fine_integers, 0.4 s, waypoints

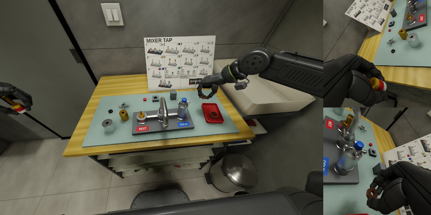R 470 -232 124, 0 0 -100, 62 79 0, 14, tips 12 24 104, 20 52 106, 5 49 105, -8 36 47, -18 35 42. L 405 419 182, 0 0 -100, -72 69 0, 15, tips 12 -23 104, 20 -50 105, 5 -51 105, -8 -36 47, -18 -35 43. Base. Head -6 48. Camera 131 -7 445, 67 -7 -74, -10 -99 0
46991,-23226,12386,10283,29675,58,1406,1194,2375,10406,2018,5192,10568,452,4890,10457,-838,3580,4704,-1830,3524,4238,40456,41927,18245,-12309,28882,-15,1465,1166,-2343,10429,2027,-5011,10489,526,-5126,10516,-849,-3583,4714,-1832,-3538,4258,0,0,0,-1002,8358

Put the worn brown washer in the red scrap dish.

47715,-29643,6093,6906,30584,51,43,1335,3785,10009,1877,4425,10337,447,4356,10206,-857,3580,4674,-1800,3524,4228,40456,41930,18245,-12307,28878,16,5,1319,-3628,10094,1875,-4264,10215,490,-4552,10285,-864,-3603,4714,-1801,-3538,4249,-1,-4,-1,-1011,8354
